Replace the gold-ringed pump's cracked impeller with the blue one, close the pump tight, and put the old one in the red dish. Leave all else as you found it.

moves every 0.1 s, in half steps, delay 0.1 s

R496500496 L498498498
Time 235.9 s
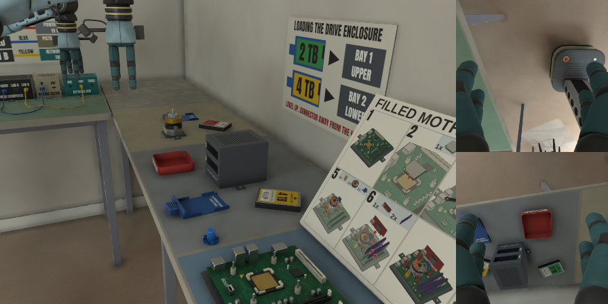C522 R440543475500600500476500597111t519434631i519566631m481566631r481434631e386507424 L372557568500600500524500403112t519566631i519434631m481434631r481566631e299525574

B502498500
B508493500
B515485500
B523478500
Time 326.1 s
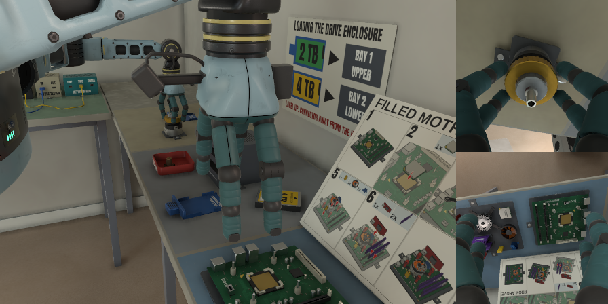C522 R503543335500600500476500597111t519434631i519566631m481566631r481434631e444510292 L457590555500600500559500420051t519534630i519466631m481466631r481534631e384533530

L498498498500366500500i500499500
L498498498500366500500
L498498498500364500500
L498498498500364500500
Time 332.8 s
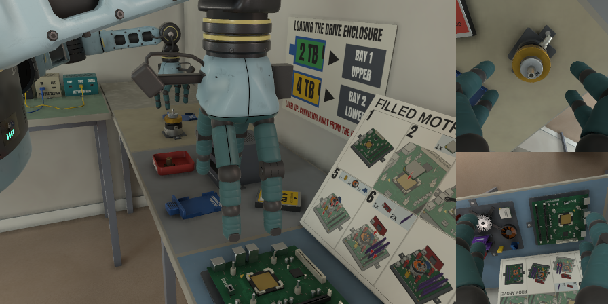C522 R504543335500600500476500597111t519434631i519566631m481566631r481434631e444510292 L456575554500600500449500414080t519548630i519452631m481451631r481549631e384531530

L422444469
L434466473500502502500
L459484483
hold
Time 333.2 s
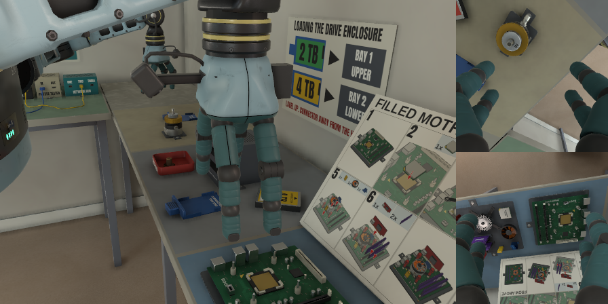C522 R503543335500600500476500597111t519434631i519566631m481566631r481434631e444510292 L445564550501600501448501415080t518548631i519452631m481452631r481548631e374530530

hold
hold
hold
hold
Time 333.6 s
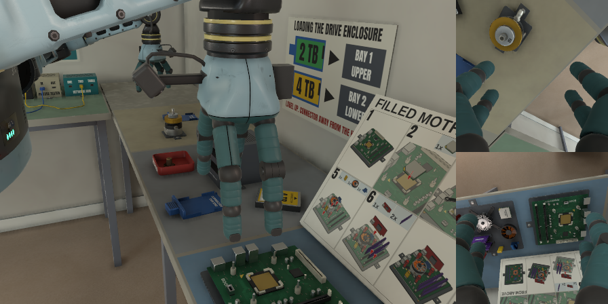C522 R504543335500600500476500597111t519434631i519566631m481566631r481434631e444510292 L443563549500600500447500415080t518548631i519452631m481452631r481548631e373531530

hold
hold
hold
hold
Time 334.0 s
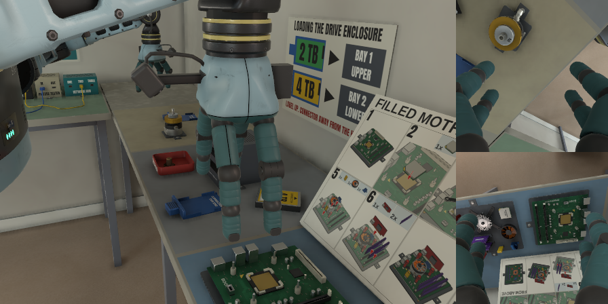C522 R503543335500600500476500597111t519434631i519566631m481566631r481434631e444510292 L443563549500600500447500415080t518548631i519452631m481452631r481548631e373531530

hold
hold
hold
hold
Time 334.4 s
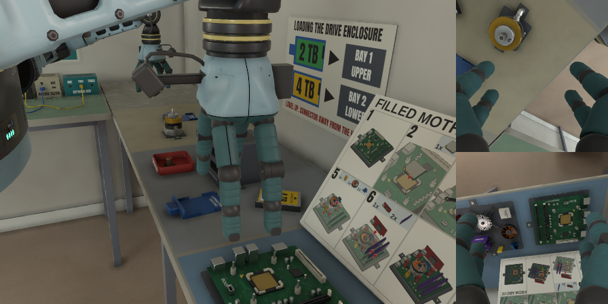C522 R504543335500600500476500597111t519434631i519566631m481566631r481434631e444510292 L443563549499600500447500415080t518548631i519452631m481452631r481548631e373531530

done
